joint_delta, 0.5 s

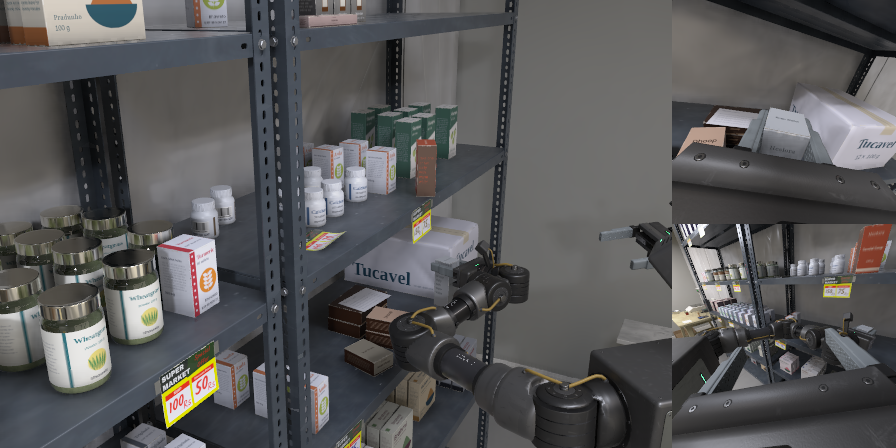R joints 84 38 -25 134 -53 11 -66, 372 -53 326, 8 99 -7, 99 -7 16, 110. L joints 85 24 -75 100 -14 -106 -89, 712 205 189, 86 51 -3, 51 -86 -1, 44. Torso joints 551. Camera -750 855 838, 92 -23 -32, -25 -97 -1

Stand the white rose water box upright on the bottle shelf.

R500500500501500499500500 L430501750648534535231490
